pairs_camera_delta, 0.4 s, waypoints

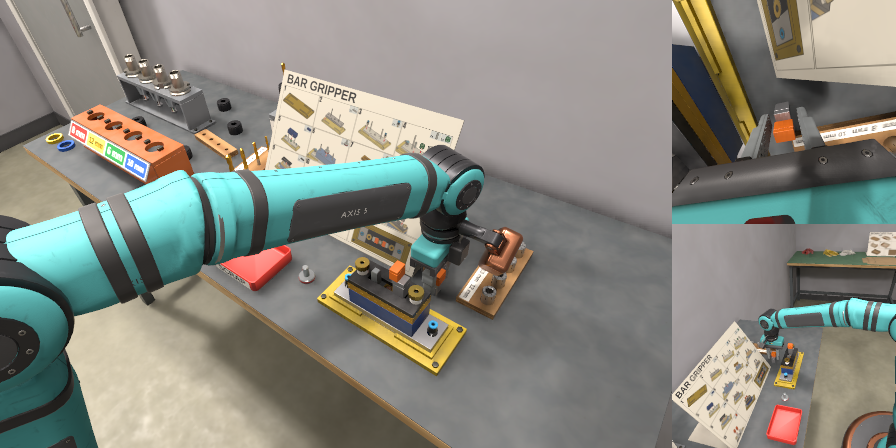R 179 99 800, 8 73 68, 62 -57 54, 36. Camera 666, -9 -73 -68

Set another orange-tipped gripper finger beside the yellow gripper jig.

position x=-24 y=-79 z=-92
